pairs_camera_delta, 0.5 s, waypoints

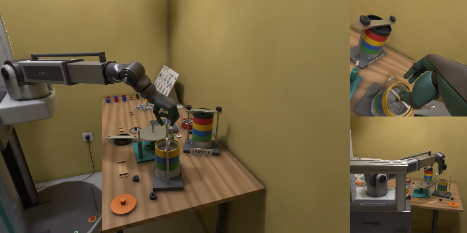R -33 23 824, 2 91 40, 100 -2 -1, 25, tips 15 28 122, 24 70 123, 7 67 123, -8 30 73, -17 31 65. Base. Camera 1376, 0 -91 -40

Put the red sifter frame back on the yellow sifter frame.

position x=-2 y=-52 z=+92 rotation rx=+0.0 ry=+3.9 rz=+2.3 grip=-1 thumb thumb_x=+0 thumb_y=+0 thumb_z=+0 index index_x=+0 index_y=-2 index_z=+0 middle middle_x=+0 middle_y=+0 middle_z=+0 ring ring_x=+0 ring_y=+1 ring_z=+4 little little_x=-1 little_y=+1 little_z=+6 | base forward=+0 left=+0 turn_left=+0.0
